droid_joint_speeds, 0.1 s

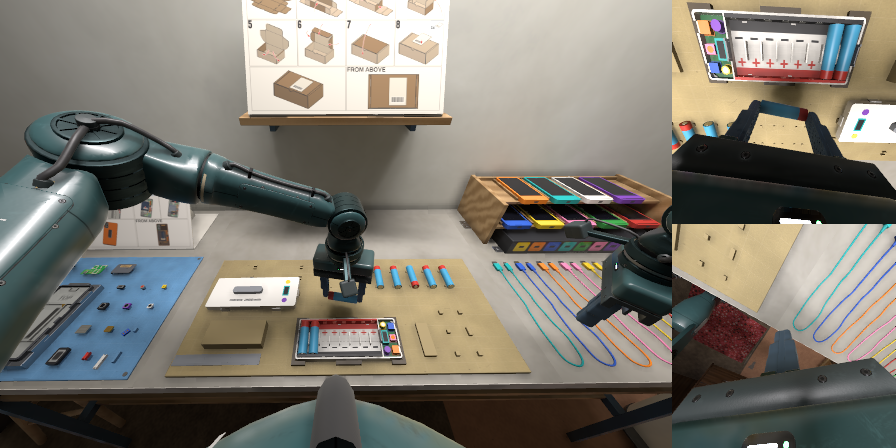R joints 109 96 -104 122 -89 95 -19, 317 -425 140, 0 0 -100, 72 -70 0, 0. L joints 104 8 -115 96 102 -67 72, 410 -15 74, 1 0 -100, 18 98 0, 64. Torso joints 404. Base. Head 0 38. Camera 116 0 495, 79 0 -61, 0 -100 0

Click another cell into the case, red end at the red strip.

[-0.02, 0.00, -0.03, 0.00, -0.03, -0.04, 0.00, 1.00, -0.05, 0.21, 0.00, 0.52, -0.26, 0.01, -1.73, 0.53, 0.014, 0.000, 0.000, 0.00, 0.00, 0.00]
